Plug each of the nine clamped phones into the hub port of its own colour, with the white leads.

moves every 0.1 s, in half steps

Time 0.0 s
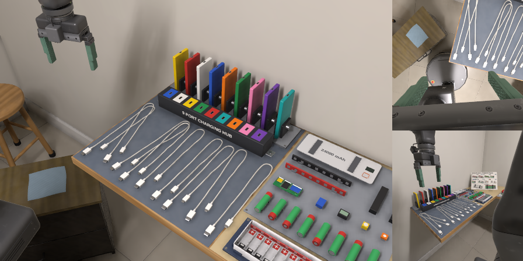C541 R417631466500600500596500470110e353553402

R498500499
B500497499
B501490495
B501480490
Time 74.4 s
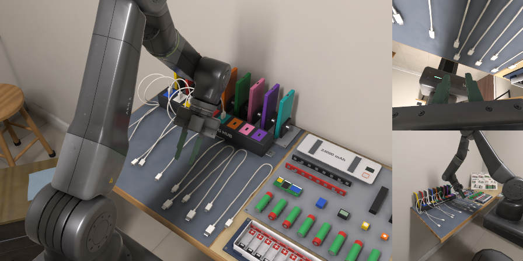C541 R485680425464573441593522470027e471561421

R457536434439542492500
R461544445453534492500
R469548455469522496500
R478542469485512499500
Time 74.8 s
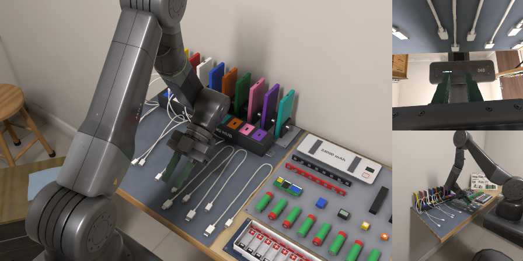C541 R477689413451552430583502444027e477573431

R487530480
R494514490
R497506496501500498500
hold
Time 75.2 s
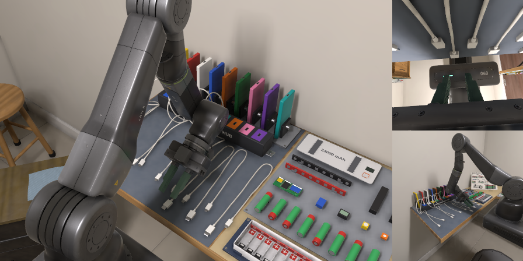C541 R475693410450550430581500442027e479577434

hold
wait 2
R500506500
R499516502500502500500
R498526504
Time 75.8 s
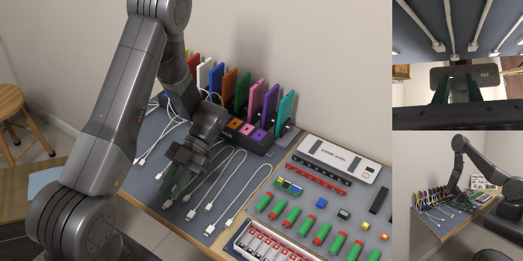C541 R475695411449550430581500442027e479578435

R499530502500504500500
R498530499
R500526500
R500520500
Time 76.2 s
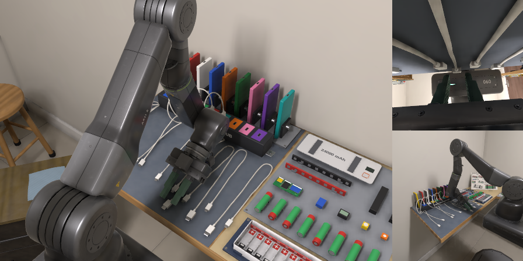C541 R475701411448550431580500440027e481584438

R498512499
hold
hold
R501500498500502500473
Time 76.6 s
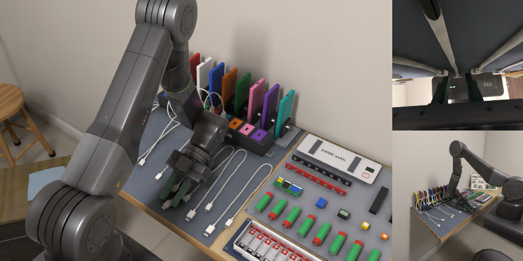C541 R475703411448550431580500440027e481585438

hold
hold
hold
hold
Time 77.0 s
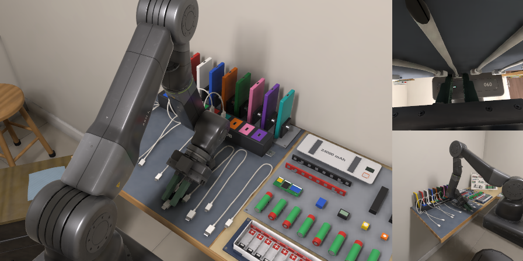C541 R475703412448550431580500439015e482585438

hold
hold
hold
R498484499
R500464500502498501500
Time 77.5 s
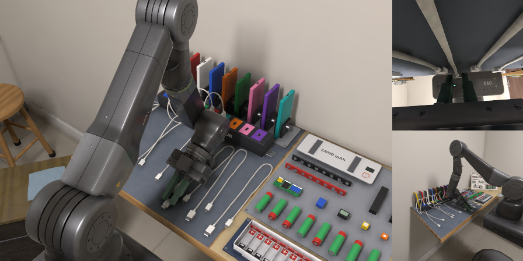C541 R475701412448550431580500439015e481584438

R504440506511492501500
R510426516523484503500
R523426534539472506500
R536436554554460509500
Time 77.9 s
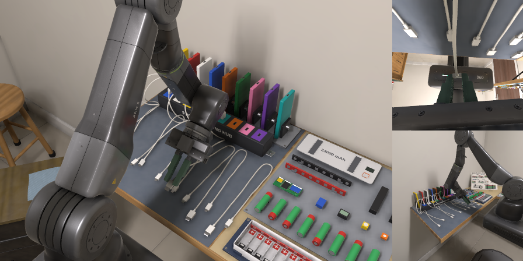C541 R479687417456563436588514454015e475569428

R545454567561456508500
R549470571564456507500
R554478571564456507500
R553482573563456509500
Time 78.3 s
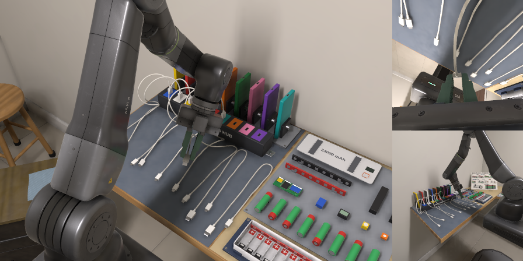C541 R490680433469586459595532496015e470557417

R552482571563456509500
R555482570564456507500
R555484570564456507500
R555486570564456507500
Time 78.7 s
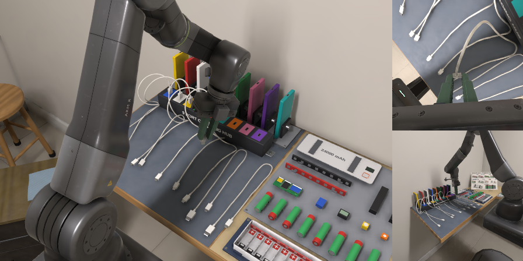C541 R501677448471595491586529541015e472553409

R557488569564456507500
R557492569564456507500
R562504573561456508500
R565512577555460507500
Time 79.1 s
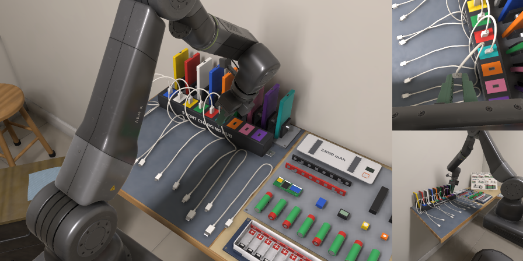C541 R514677464463590523566508574015e482556408

R558522571536476504500
R547528559515490501500
R531530542504498500500
R518528527
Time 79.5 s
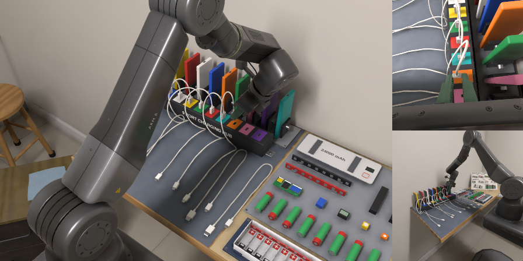C541 R524683476460586530560500580015e492567415

R509520513
R502512505
R500506500
R498502499
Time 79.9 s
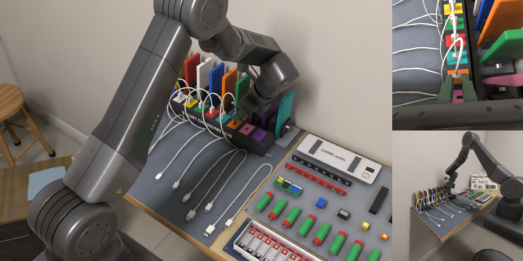C541 R524685477460586531561500579015e494570417

hold
hold
hold
R499504497
R498510499
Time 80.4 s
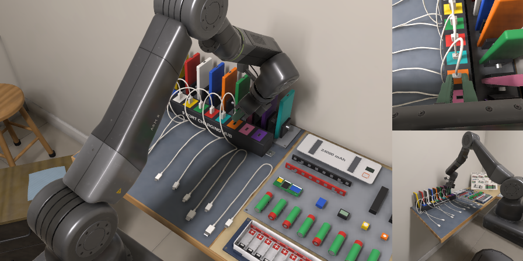C541 R524686477460587531561500580015e494570417

R498512499
R498508499
R499508497
R498512499
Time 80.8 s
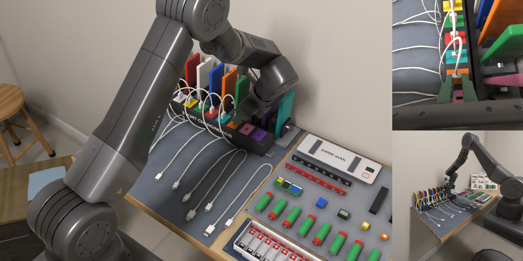C541 R524688477460586531561500580015e495571418

R498516499
R498520499
R498524499
R496528498
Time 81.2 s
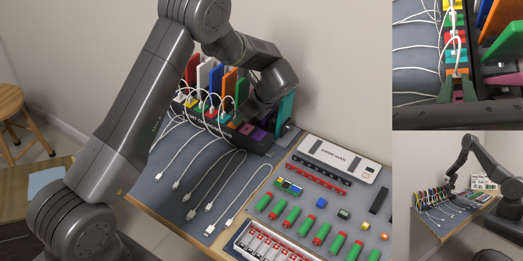C541 R525690477459586531561499580015e496573419

hold
hold
R496510498
R496502498496500498512
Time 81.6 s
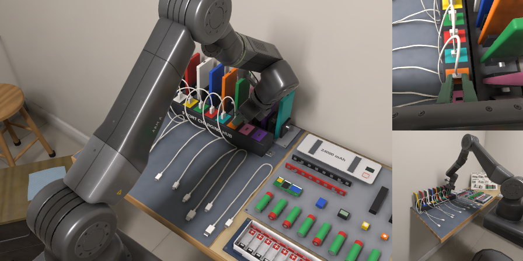C541 R525690477460586531561499579015e496573419

R496500498
hold
hold
R499496497
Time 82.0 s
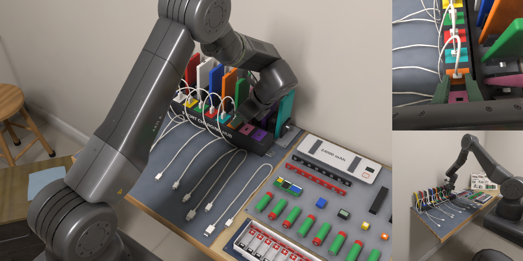C541 R524690477460586530561500580027e495573419

R505488489
R509476478
R499462457
R484454438496502498500
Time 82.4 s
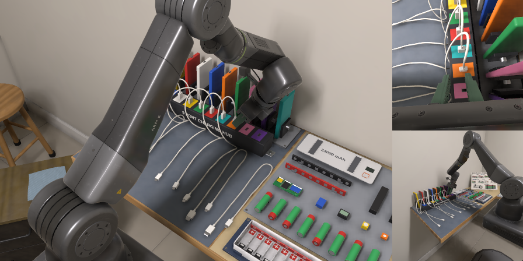C541 R525685471460587530561500579027e495569415

R462452423479514496500
R448456416459526493500
R445468417445536489500
R452480418439540488500
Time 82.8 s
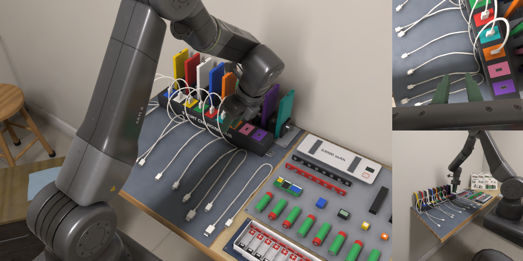C541 R515677453470595510576517562027e483556407

R457492416436542489500
R461500416435542488500
R464508415435542488500
R464510415436542489500
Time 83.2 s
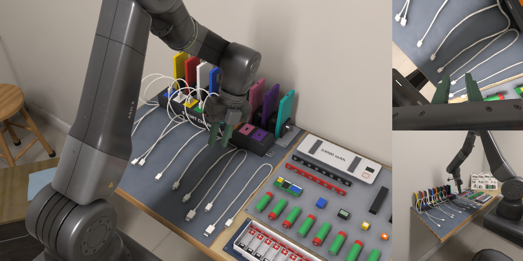C541 R507677436476594474592530524027e475553408

R464510415436542489500
R466510416437540487500
R465514418437540487500
R466516420436542489500
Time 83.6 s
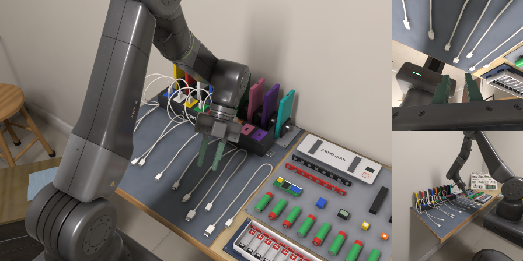C541 R500680418471576442596523482027e476558415

R464526424436542489500
R465536431439540488500
R468544444453532490500
R473548455470522494500
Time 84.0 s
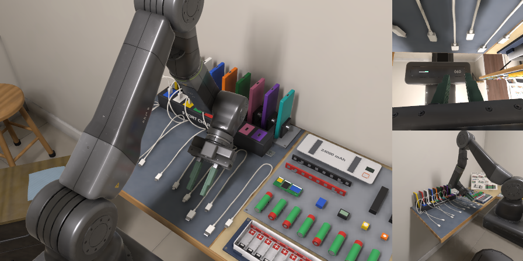C541 R493688405459553426588503453027e484571426

R479540470486510497500
R485530481
R491516491500500500500
R497506496
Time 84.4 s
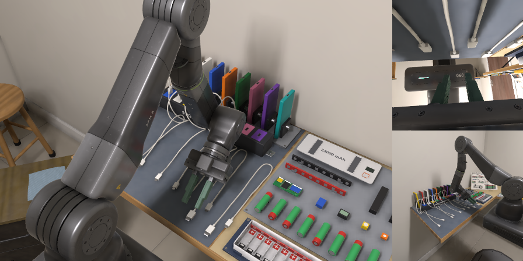C541 R491693402457550425587500450027e487577430

hold
hold
R500508500
R499518502500502500500
R498526504
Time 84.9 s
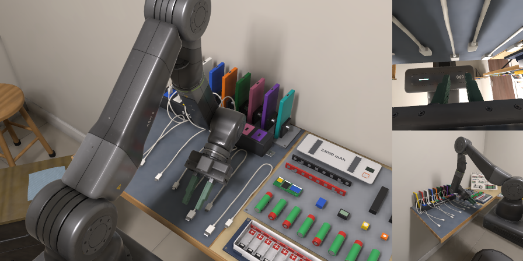C541 R491695402457550425587500450027e488579431

R499530502
R499530502
R500526500
R498518499
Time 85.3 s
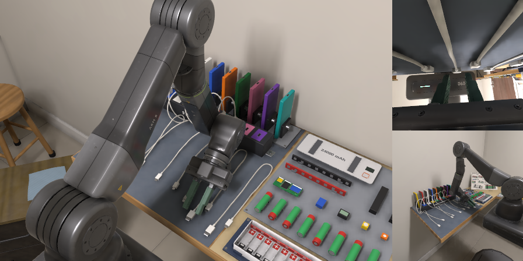C541 R491701403456550425586500450027e490585434

R498512499
hold
R501502498500502500500
R501500498500502500473
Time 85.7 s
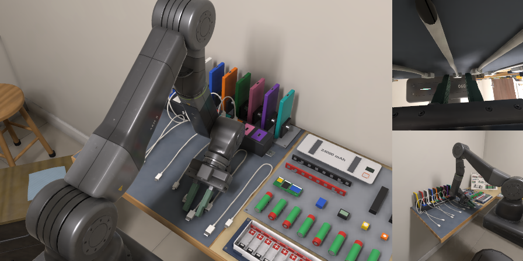C541 R491703403456550425586500449027e490586434

hold
R498498499
hold
hold
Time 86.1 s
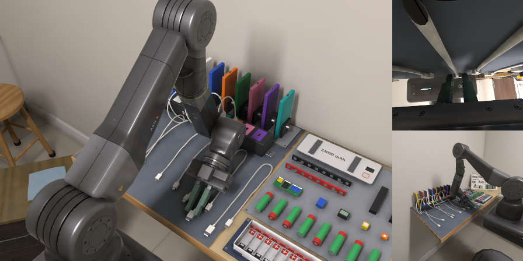C541 R491703403456550426586500449015e490586434

hold
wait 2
R499484497
R500466500503498499500
R502442505511492501500
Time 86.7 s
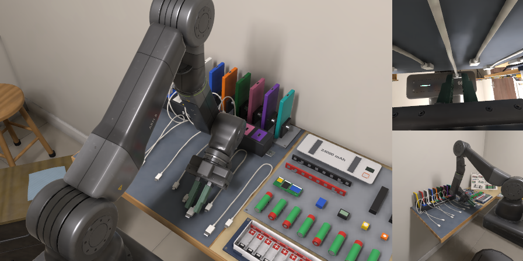C541 R491699403457551426587501450015e489583433

R507428517521486504500
R516426535538474508500
R527434554553464511500
R535450569559458511500
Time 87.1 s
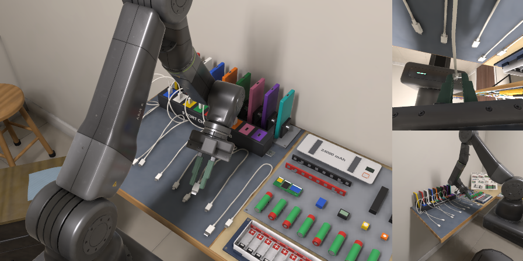C541 R496684412467570437594519472015e480565421

R540468576561458512500
R543478580561458512500
R542482577562460511500
R543482575564460511500
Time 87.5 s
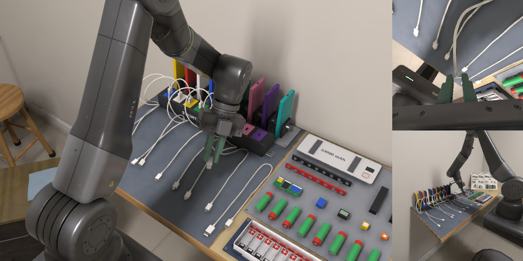C541 R505679429475590465594531513015e475555412

R544482573564458511500
R546484574564458511500
R546486574562458511500
R548488573562458511500
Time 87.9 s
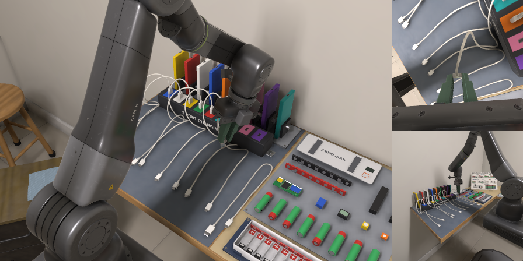C541 R514676445473596500581523554015e479553405

R549494571562458511500
R555504574559460511500
R559514579553466511500
R556524572535478506500
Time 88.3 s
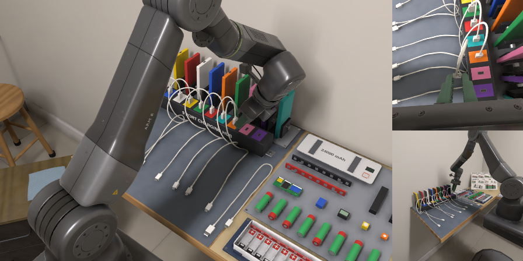C541 R527678462461588528562502578015e491560407

R544528560
R529528541504498500500
R516526526
R508520511
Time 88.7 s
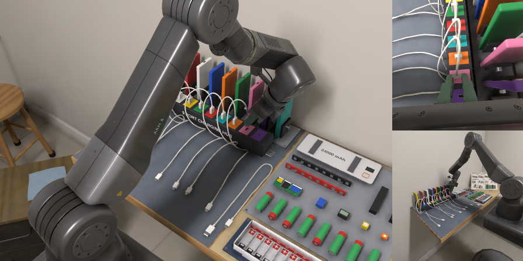C541 R533684470460587530560500580015e498569413

R503514504
R500506500
hold
hold
